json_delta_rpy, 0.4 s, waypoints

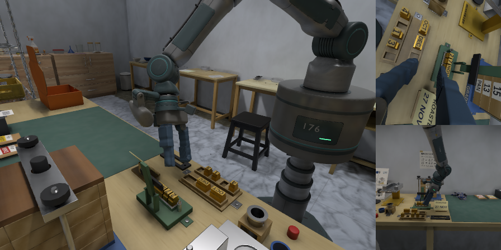R 601 -357 849, 38 33 -87, 91 -29 29, 45. Base. Camera 984 -114 1157, -81 -42 -40, -47 88 3

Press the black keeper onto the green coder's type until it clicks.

{"arm": {"position": {"x": -92.0, "y": -63.6, "z": -12.4}, "rotation": {"roll": 4.3, "pitch": 3.7, "yaw": 0.6}, "grip": 0.51}, "base": {"forward": 0.1, "left": 0.1, "turn_left": 0.0}}
